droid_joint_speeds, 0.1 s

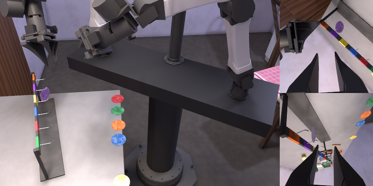R joints -15 -6 112 53 58 -30, 360 -303 988, 43 44 -78, -44 87 25, 30. L joints 48 20 81 25 73 48, 354 -148 1071, 31 -78 -55, 29 62 -73, 32. Camera 859 308 1480, -67 -35 -66, -47 88 1

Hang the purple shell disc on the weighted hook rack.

[0.12, -0.29, 0.24, 0.05, -0.03, 0.08, 0.20, 0.00, 0.00, 0.00, 0.00, 0.00, 0.00, 0.57]
